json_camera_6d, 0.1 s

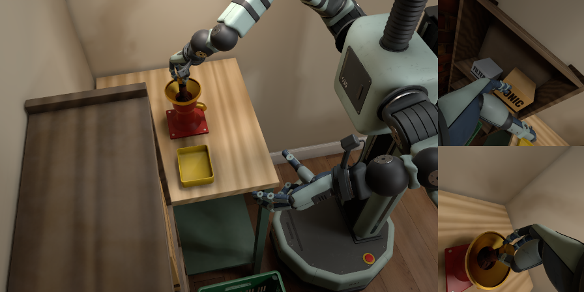R -114 -204 1221, 1 62 78, -70 -55 45, 15, tips 15 26 104, 22 53 105, 0 53 104, -8 34 49. L 101 56 764, -71 -38 60, 57 -80 17, 81, tips 13 11 103, 20 -89 104, 5 -89 105, -9 -33 56. Base. Camera 1833, -2 -62 -78
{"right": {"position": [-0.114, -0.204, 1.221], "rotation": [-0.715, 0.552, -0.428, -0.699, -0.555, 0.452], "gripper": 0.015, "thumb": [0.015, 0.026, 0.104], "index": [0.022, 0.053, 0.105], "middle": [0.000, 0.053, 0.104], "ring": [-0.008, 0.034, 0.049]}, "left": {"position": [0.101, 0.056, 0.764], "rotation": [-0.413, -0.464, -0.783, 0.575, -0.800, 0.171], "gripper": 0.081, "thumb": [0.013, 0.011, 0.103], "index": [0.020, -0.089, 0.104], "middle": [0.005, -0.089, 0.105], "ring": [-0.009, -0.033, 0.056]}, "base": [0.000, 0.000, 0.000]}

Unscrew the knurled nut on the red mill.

{"right": {"position": [-0.114, -0.206, 1.222], "rotation": [-0.460, 0.699, -0.548, -0.888, -0.352, 0.296], "gripper": 0.000, "thumb": [0.018, 0.061, 0.084], "index": [0.017, 0.033, 0.096], "middle": [0.004, 0.035, 0.095], "ring": [-0.008, 0.035, 0.048]}, "left": {"position": [0.101, 0.054, 0.764], "rotation": [-0.413, -0.466, -0.783, 0.575, -0.800, 0.173], "gripper": 0.081, "thumb": [0.013, 0.010, 0.103], "index": [0.020, -0.089, 0.104], "middle": [0.005, -0.089, 0.105], "ring": [-0.009, -0.033, 0.056]}, "base": [0.000, 0.000, 0.000]}
